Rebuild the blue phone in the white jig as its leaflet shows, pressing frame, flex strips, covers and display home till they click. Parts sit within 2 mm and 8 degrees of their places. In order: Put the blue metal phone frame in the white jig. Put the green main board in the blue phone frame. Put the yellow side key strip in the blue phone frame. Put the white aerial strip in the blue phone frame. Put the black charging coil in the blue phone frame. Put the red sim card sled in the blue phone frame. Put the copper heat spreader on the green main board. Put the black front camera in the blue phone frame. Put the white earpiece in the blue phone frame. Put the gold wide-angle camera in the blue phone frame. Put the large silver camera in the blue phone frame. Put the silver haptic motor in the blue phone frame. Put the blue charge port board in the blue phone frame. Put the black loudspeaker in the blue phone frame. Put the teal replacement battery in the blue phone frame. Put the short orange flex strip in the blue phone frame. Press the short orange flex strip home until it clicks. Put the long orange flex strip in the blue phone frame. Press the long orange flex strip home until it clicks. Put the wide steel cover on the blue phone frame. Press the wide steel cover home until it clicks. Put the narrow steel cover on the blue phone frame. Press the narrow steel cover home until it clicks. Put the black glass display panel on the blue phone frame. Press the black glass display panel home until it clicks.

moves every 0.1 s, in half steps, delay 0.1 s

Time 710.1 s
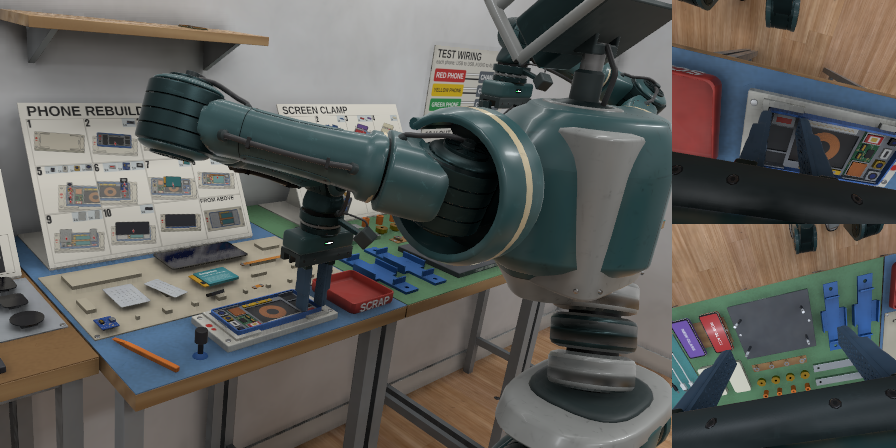C518 R587553549500600500425500433110e657523561 L502611476498600498425497434027e460531420

L476486494500490500500
L453496485500478500500e501496452
L426500475502460500500
L408500471502444500500
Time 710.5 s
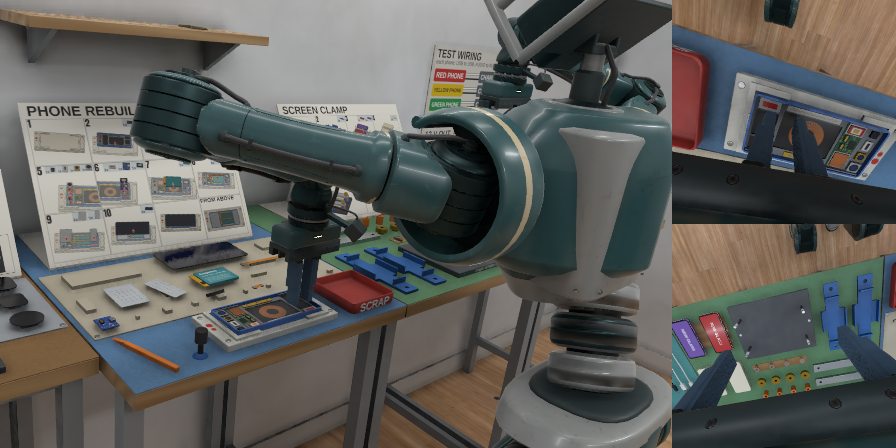C518 R587553550500600500425500433110e657523561 L492609473498600499437498423019e461531410

L398500467500438500500
L394500466500438500500
L394500466500438500500
L394500466500436502500
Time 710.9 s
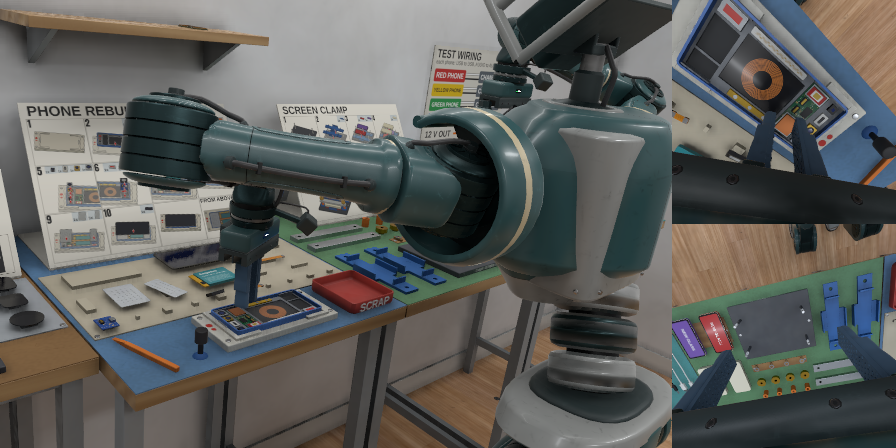C518 R587553549500600500425500433110e657523561 L471609466500600499478499403019e464535394

L394500464500438502500e513504465
L394500464500438502500
L394500466500436500500
L396502466500438500500
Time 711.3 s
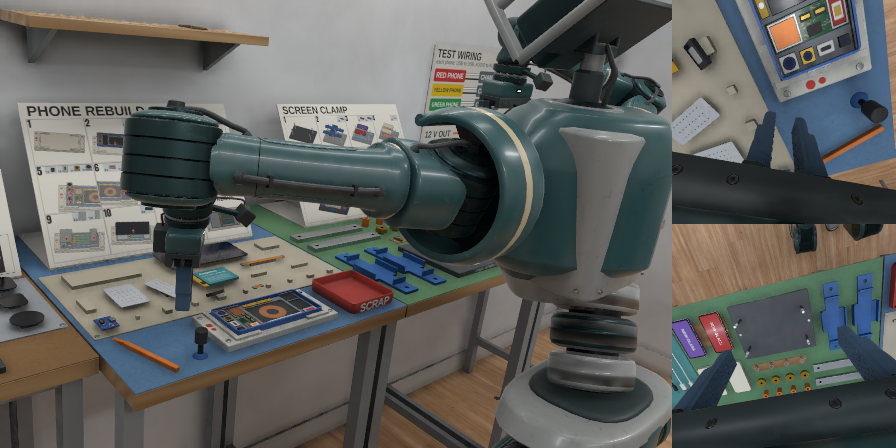C518 R587553549500600500425500433110e657523561 L449609458500600499524499403019e466536388

L396502466500438502500
L404502469500440502500
L426512477500452502500
L453518485500468500500
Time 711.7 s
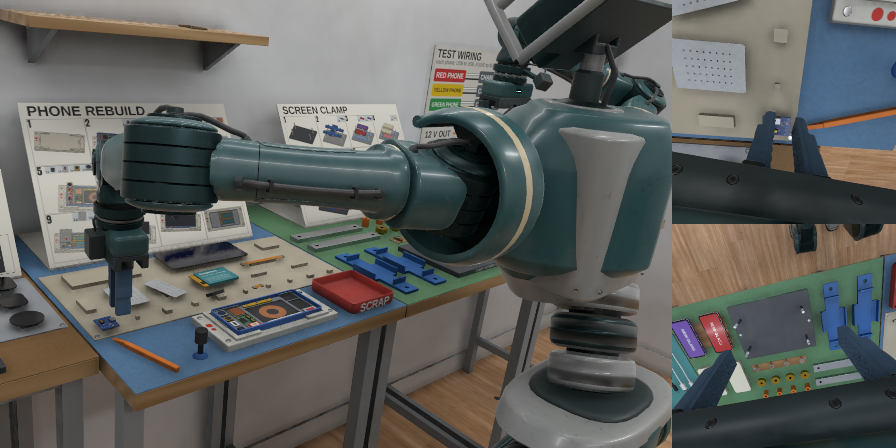C518 R587553549500600500425500433110e657523561 L429610452500600499562499421019e465537389

L478514492500484500500
L492506497
hold
hold
